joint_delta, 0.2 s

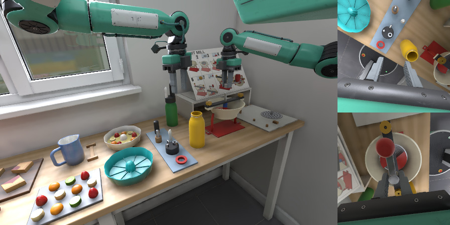R joints 30 23 -40 102 38 -109 124, 540 -158 239, 0 0 -100, -99 -16 0, 23. L joints 71 38 -96 121 -113 83 -63, 436 119 288, 1 0 -100, 53 -85 1, 46. Torso joints 899. Base. Camera -125 306 440, 90 -22 -39, -27 -96 -8

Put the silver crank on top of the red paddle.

R501499499497499501499477 B500500500
